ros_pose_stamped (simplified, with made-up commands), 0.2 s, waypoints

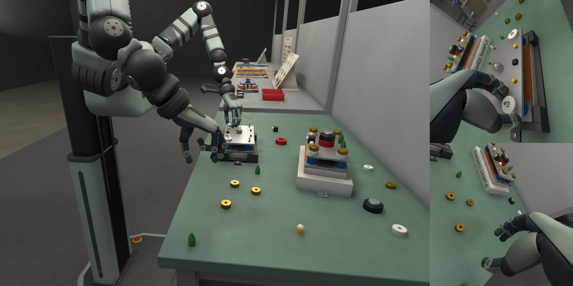R 373 -388 1017, 1 0 -100, 94 34 0, 38, tips 12 14 104, 20 64 105, 5 65 105, -8 34 55. L 401 130 931, 0 -2 -100, -62 79 -1, 37, tips 12 -14 105, 21 -64 106, 5 -64 105, -8 -34 51. Base. Camera 459 -885 1248, -11 92 -37, 99 12 1
right_pose: {position: {x: 0.3730, y: -0.3883, z: 1.0170}, orientation: {x: 0.573, y: 0.819, z: 0.000, w: 0.003}}
right_gripper: {position: 0.0383}
right_thumb: {thumb_x: 0.0123, thumb_y: 0.0138, thumb_z: 0.1043}
right_index: {index_x: 0.0201, index_y: 0.0644, index_z: 0.1054}
right_middle: {middle_x: 0.0054, middle_y: 0.0649, middle_z: 0.1051}
right_ring: {ring_x: -0.0085, ring_y: 0.0338, ring_z: 0.0553}
left_pose: {position: {x: 0.4012, y: 0.1301, z: 0.9309}, orientation: {x: 0.325, y: -0.946, z: 0.007, w: 0.004}}
left_gripper: {position: 0.0370}
left_thumb: {thumb_x: 0.0122, thumb_y: -0.0141, thumb_z: 0.1046}
left_index: {index_x: 0.0205, index_y: -0.0639, index_z: 0.1059}
left_middle: {middle_x: 0.0048, middle_y: -0.0636, middle_z: 0.1054}
left_ring: {ring_x: -0.0083, ring_y: -0.0343, ring_z: 0.0510}
base: {forward: 0.0000, left: 0.0000, turn_left: 0.000}

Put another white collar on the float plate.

right_pose: {position: {x: 0.3731, y: -0.3882, z: 1.0170}, orientation: {x: 0.573, y: 0.819, z: 0.000, w: 0.003}}
right_thumb: {thumb_x: 0.0124, thumb_y: 0.0139, thumb_z: 0.1044}
right_index: {index_x: 0.0200, index_y: 0.0645, index_z: 0.1054}
right_ring: {ring_x: -0.0085, ring_y: 0.0341, ring_z: 0.0549}
left_pose: {position: {x: 0.4011, y: 0.1307, z: 0.9356}, orientation: {x: 0.325, y: -0.946, z: 0.007, w: 0.004}}
left_gripper: {position: 0.0372}
left_thumb: {thumb_x: 0.0123, thumb_y: -0.0142, thumb_z: 0.1046}
left_index: {index_x: 0.0195, index_y: -0.0644, index_z: 0.1050}
left_middle: {middle_x: 0.0048, middle_y: -0.0644, middle_z: 0.1054}
left_ring: {ring_x: -0.0083, ring_y: -0.0337, ring_z: 0.0544}
base: {forward: -0.0002, left: -0.0002, turn_left: 0.000}
